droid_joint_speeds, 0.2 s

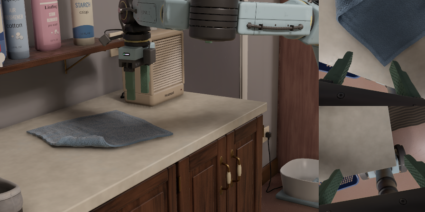R joints 104 9 -86 86 -77 97 -102, 421 22 1055, 0 0 -100, 0 -100 0, 110. L joints 114 74 -113 101 95 -88 37, 415 440 970, 2 1 -100, 20 -98 0, 67. Torso joints 246. Camera -421 1465 1294, 58 -77 -27, -80 -59 -4

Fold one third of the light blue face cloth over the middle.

[-0.01, 0.01, -0.01, 0.01, -0.01, -0.01, 0.00, 0.00, -0.18, -0.38, -0.27, -0.79, 0.03, 0.41, -0.01, 0.50, 0.005]
